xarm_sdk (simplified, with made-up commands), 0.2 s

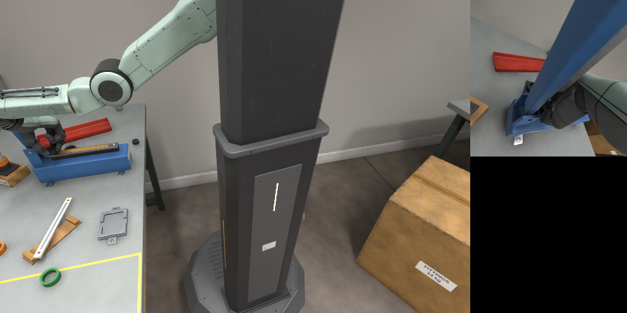R 313 602 919, 0 0 -100, 78 -63 0, 20, tips 19 35 150, 31 75 151, 8 75 151, -13 49 79. Base. Camera -605 271 1508, 72 -27 -65, -35 -94 0
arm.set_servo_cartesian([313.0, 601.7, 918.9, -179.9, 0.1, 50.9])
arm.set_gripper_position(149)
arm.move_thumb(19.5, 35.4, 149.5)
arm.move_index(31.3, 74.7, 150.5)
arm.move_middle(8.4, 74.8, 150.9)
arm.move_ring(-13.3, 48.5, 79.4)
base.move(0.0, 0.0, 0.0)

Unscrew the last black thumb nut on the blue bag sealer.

arm.set_servo_cartesian([313.1, 601.9, 918.6, -179.9, 0.1, 52.1])
arm.set_gripper_position(39)
arm.move_thumb(20.0, 42.3, 147.4)
arm.move_index(30.3, 71.7, 149.0)
arm.move_middle(8.4, 71.5, 148.8)
arm.move_ring(-13.3, 47.9, 79.6)
